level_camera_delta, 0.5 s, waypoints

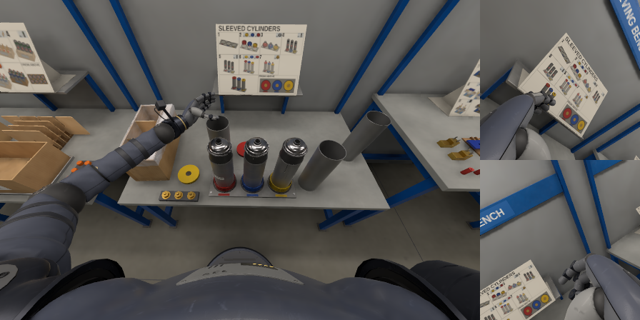R 361 34 375, -61 50 62, 71 0 71, 38, tips 15 10 125, 15 83 125, 6 44 74, -10 40 66, -22 39 60. L -94 391 534, 98 1 18, 18 1 -98, 96, tips 15 25 116, 21 -118 117, 4 -118 118, -12 -119 114, -28 -115 94. Base. Head 0 55. Camera 1505, 0 82 57, 100 0 0

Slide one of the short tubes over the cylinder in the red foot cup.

R500500500500500500501t500500500i500499500m500500500r500500499l500500500 L464556526500501499499t500501499i500499499m500499499r500499499l499499499 B500500500
